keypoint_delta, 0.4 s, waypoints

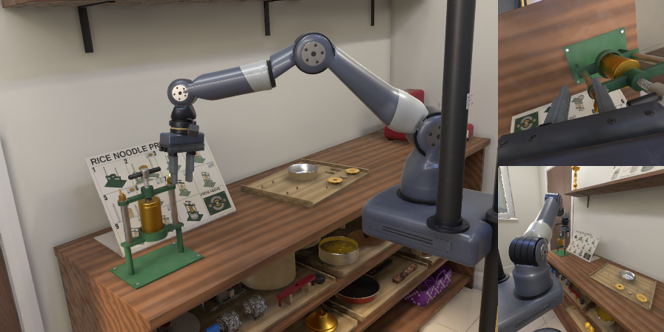R -204 374 1157, -12 99 -11, -72 -16 -67, 37. Base. Camera 597, -2 29 96, 100 7 0

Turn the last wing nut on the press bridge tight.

R470500513503500503497498496 B500500500
